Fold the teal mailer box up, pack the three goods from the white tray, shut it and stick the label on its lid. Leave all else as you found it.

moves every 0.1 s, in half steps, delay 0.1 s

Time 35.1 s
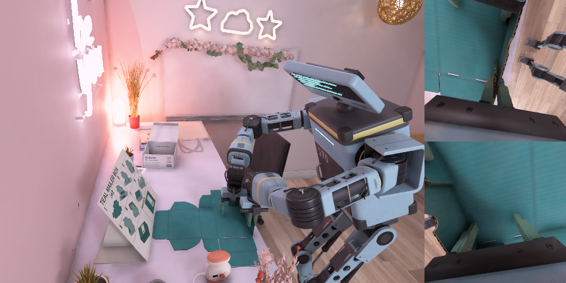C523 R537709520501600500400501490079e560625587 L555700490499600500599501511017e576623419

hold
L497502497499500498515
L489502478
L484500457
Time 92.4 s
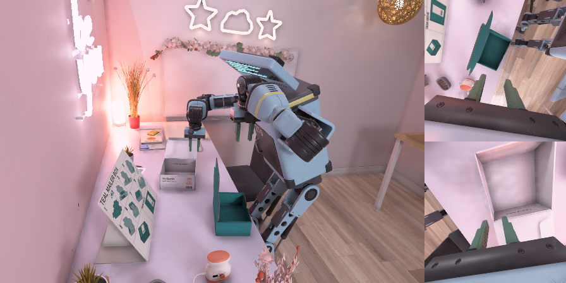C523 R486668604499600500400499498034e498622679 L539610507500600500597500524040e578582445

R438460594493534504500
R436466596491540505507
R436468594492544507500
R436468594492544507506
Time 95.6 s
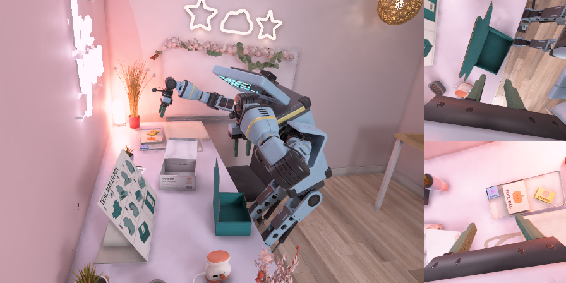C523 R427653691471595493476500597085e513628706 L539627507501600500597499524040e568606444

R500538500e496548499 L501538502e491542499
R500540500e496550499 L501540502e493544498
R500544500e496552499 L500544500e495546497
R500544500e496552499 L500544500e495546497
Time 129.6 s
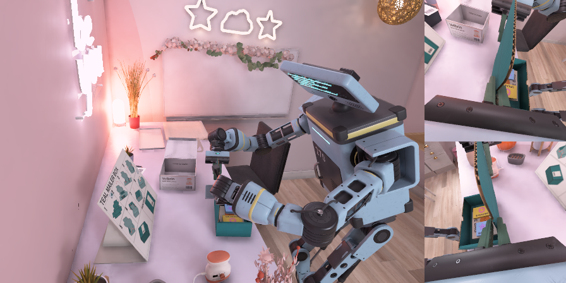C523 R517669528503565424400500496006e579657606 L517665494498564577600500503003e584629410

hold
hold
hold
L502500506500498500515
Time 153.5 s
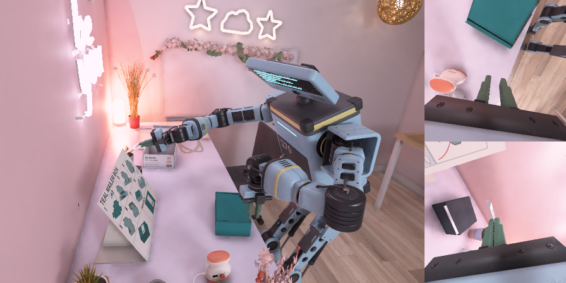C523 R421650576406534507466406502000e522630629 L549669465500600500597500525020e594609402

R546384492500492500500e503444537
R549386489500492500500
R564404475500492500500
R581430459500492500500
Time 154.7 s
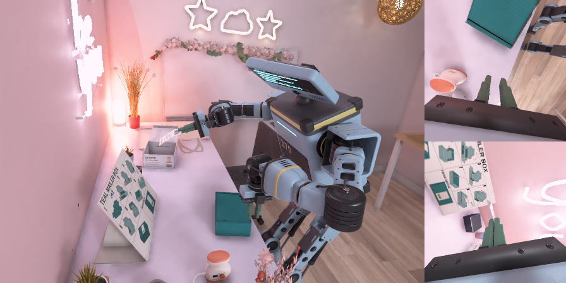C523 R474621546407534488466406495000e519618629 L550669465500600500597500525020e594608402

R596510419500492500500
R589514411500490500500
R578512416500492500500e489506401
R568510432499494498500e492480415
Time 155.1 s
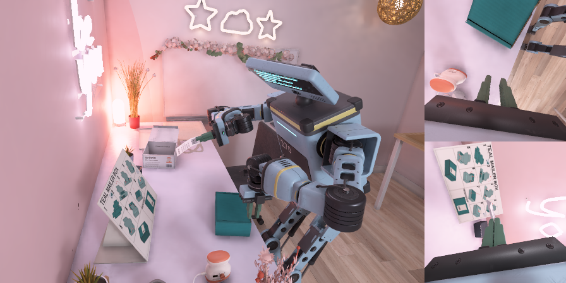C523 R494623528408534481467406493000e515621610 L549669465500600500597500525020e594609402

R565506441498494501500e489422428
R564506450500494500500e493382433
R562504457500494500500e505380431
R545506471e510420446
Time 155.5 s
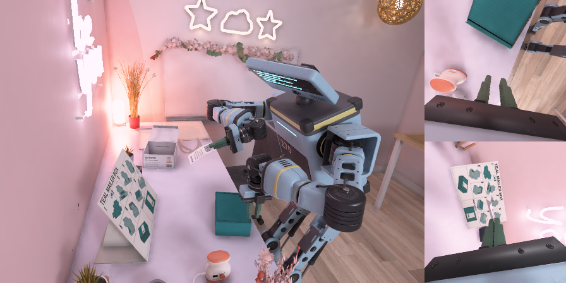C523 R508625516408533478468406492000e513607593 L549669465500600500597500525020e594608402

R521504487e507464475
hold
hold
hold
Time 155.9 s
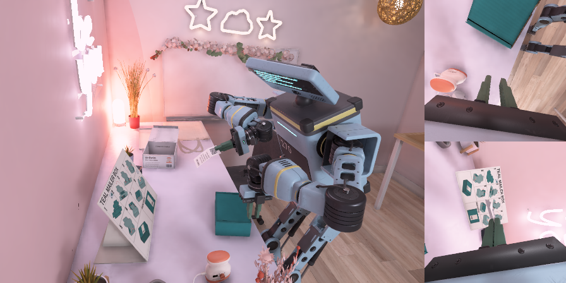C523 R512625513409534477467406492000e515596586 L549669465500600500597500525020e594608402

B498502498
B495507493
B490513486
B484520479
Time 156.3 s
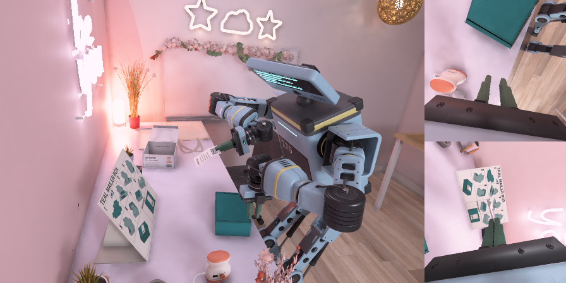C523 R513625514409534478467406492000e516596586 L550669465500600500597500524020e594609401

B479526473
R505498496 B476531468
B474533465
B474535464
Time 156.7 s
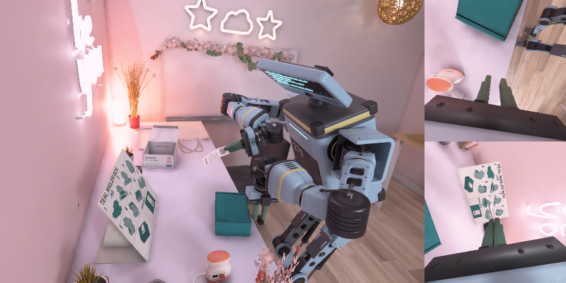C523 R524625514407534485467406495000e530596586 L556669462500600500599500515020e593609396

B474535464
B475533465
B477529469
B481524474
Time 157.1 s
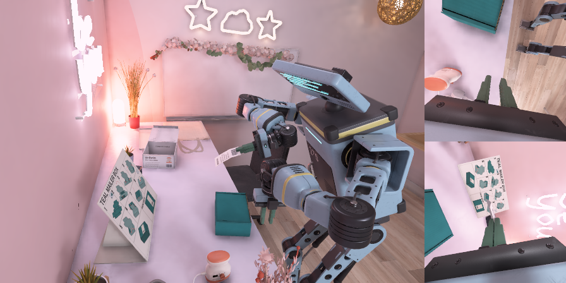C523 R535625513406534496466406499000e550596584 L562669458500600500600500505020e592609388

B486518480
B491512487
B496505495
hold
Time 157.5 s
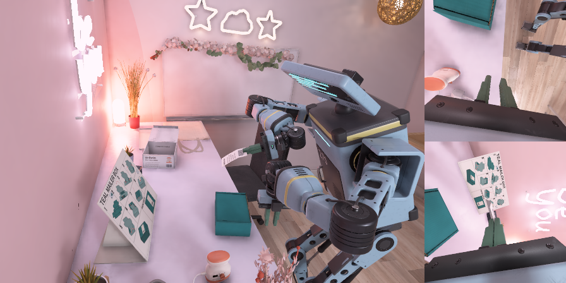C523 R541625512406534501466406500000e561596582 L564669456500600500600500500020e591609384

hold
hold
hold
hold
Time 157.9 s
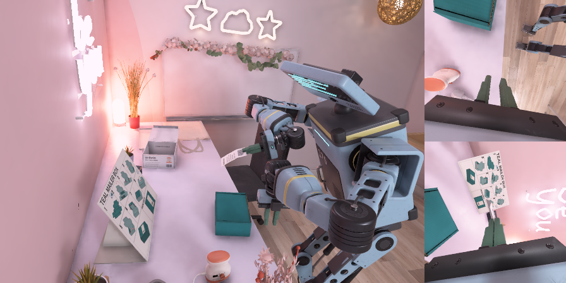C523 R541625512406534500466406500000e561596582 L564669456500600500600500500020e591609384

hold
hold
R501550504e499514496 L481500531
R504602505e497540490 L459500562
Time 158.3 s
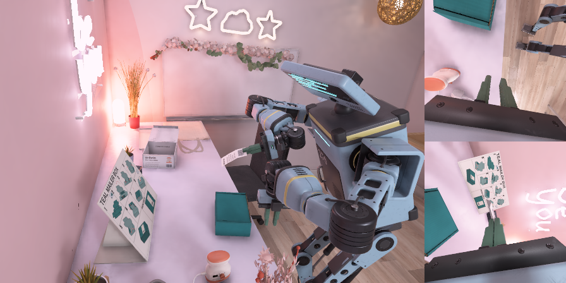C523 R541626512406534500466406501000e561596582 L564669457500600500600500500020e591609384

R503624510e498564486 L443500585
R503624510e499570490 L438500594
R505622509e502570487 L437500598
R506620506e506570486 L439498597
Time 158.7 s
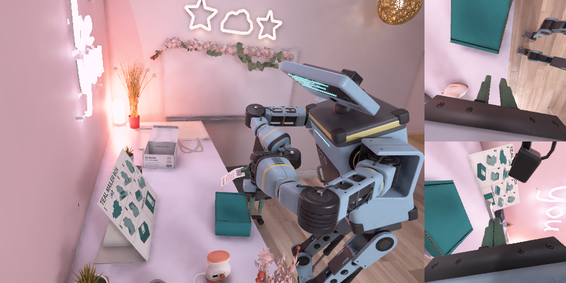C523 R542653514406534501466406500000e561608579 L552669475501600500600499500020e576609399

R506622506e510572486 L439502597
R506614506e513568487 L439506599
R510584505501502497500e511552488 L444514600
R511550503 L448518601
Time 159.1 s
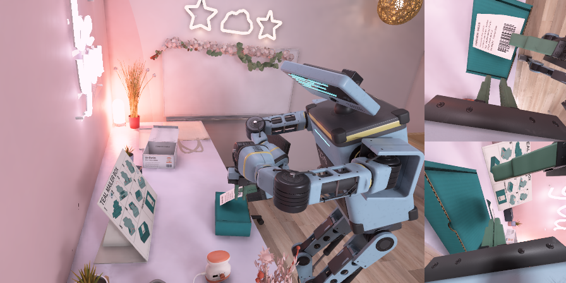C523 R543677515406534501466406500000e562623576 L539670496501600500600499500020e564610421

R511532501500500500500 L451528597501502502500
R513532500 L457544587
R513532500 L473556553
R512528498 L489562518
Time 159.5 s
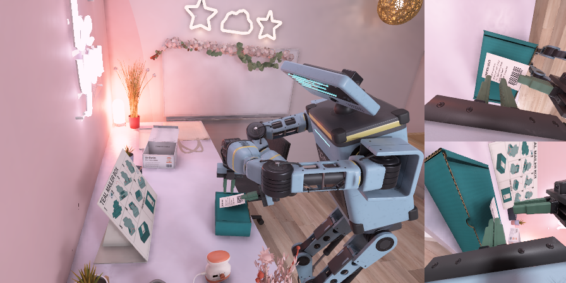C523 R546685515406534501466406500000e564630575 L529677516501600500600499499020e560614444

R508518498 L496564501e505528509
L499560498e504524507
L499546498
L500532500
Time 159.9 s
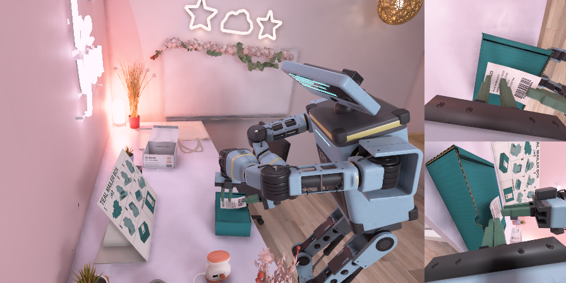C523 R547688515406534501466406500000e565633574 L528690517500600500600500499020e561620448

L500514500
L500512500
hold
hold
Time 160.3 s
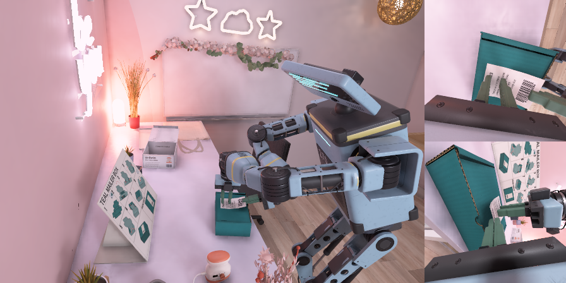C523 R547688515406534501466406501000e565633574 L528691517500600500600500499020e561622448

hold
L500514500
R500500500500500500512 L500516500
hold
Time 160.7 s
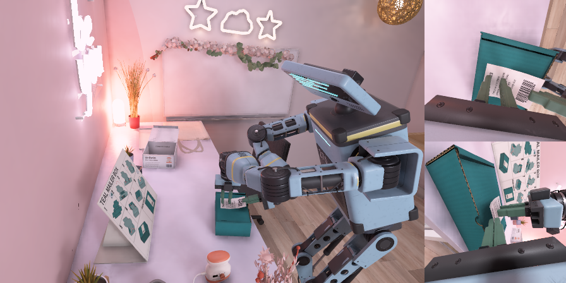C523 R547688515406534501466406501000e565633574 L528691517500600500600500499020e561622448

hold
hold
R504498501
R517494501
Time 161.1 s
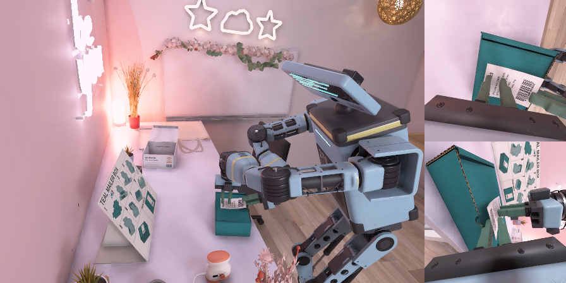C523 R547688515406534501466406501012e565633574 L528691517499600500600501499019e561622448

R525490507501500497504 L502512499
R519488538501500483500e492478540 L506496500
R500486573500500466505e489452592 L519478500
R482484594499500456500e496428632 L553474502
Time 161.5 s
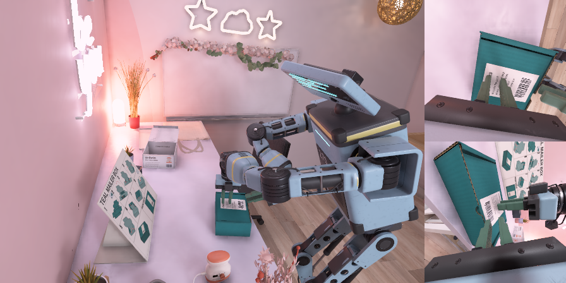C523 R551686520409542501458409500021e565632577 L529690517499600500600501499020e561622448

R469484600501500449506e514414649 L582488499
R461484607499500446500e537406656 L566510498
R459484614500500448503e556408650 L531520498
R474488603499500456500e561430619 L509528501
